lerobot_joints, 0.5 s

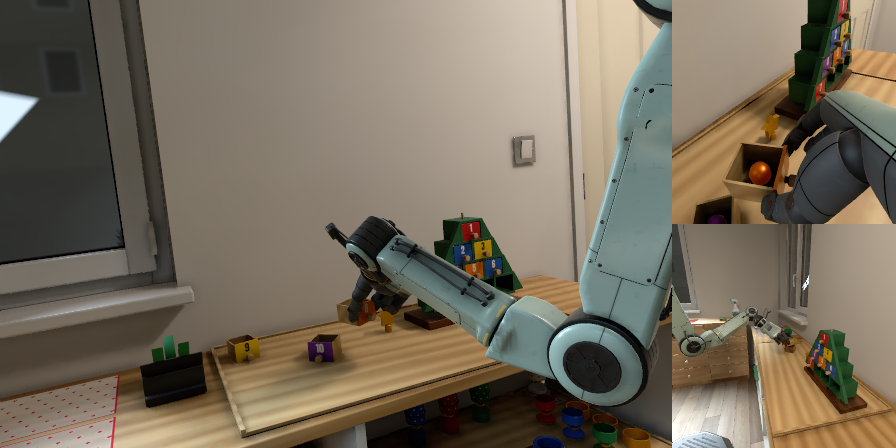R joints 33 9 108 -41 -85 102, 476 -425 110, 48 -40 -78, -65 -76 0, 29, tips 18 23 148, 23 89 150, 8 54 76, -13 52 67. Torso joints 618. Base. Camera 372 508 391, 16 -98 -10, -98 -15 -10
{"j1.pos": 33.0, "j2.pos": 8.8, "j3.pos": 108.1, "j4.pos": -41.3, "j5.pos": -84.6, "j6.pos": 102.3, "grip.pos": 25, "thumb_x.pos": 18.2, "thumb_y.pos": 22.7, "thumb_z.pos": 148.5, "index_x.pos": 23.0, "index_y.pos": 88.5, "index_z.pos": 150.3, "middle_x.pos": 8.4, "middle_y.pos": 53.7, "middle_z.pos": 75.9, "ring_x.pos": -13.4, "ring_y.pos": 52.0, "ring_z.pos": 67.1, "t1.pos": 617.9, "forward.pos": 0.0, "left.pos": 0.0, "turn_left.pos": 0.0}

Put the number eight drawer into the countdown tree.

{"j1.pos": 48.5, "j2.pos": 0.9, "j3.pos": 115.8, "j4.pos": -36.6, "j5.pos": -79.4, "j6.pos": 96.1, "grip.pos": 12, "thumb_x.pos": 25.2, "thumb_y.pos": 62.7, "thumb_z.pos": 136.5, "index_x.pos": 26.1, "index_y.pos": 49.4, "index_z.pos": 136.8, "middle_x.pos": 8.4, "middle_y.pos": 53.9, "middle_z.pos": 76.4, "ring_x.pos": -13.4, "ring_y.pos": 52.1, "ring_z.pos": 67.0, "t1.pos": 617.9, "forward.pos": 0.0, "left.pos": 0.0, "turn_left.pos": 0.0}
